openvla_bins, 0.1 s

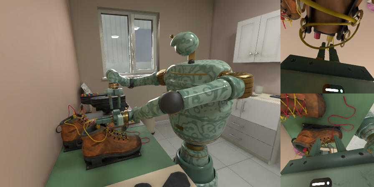R -166 89 853, 10 100 -1, 81 -7 58, 44. L -218 145 674, -95 11 -30, 31 20 -93, 14. Base. Camera 1280, -3 -97 -22

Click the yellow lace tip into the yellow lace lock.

134 137 144 134 116 129 102 128 128 128 128 128 128 34 128 128 128
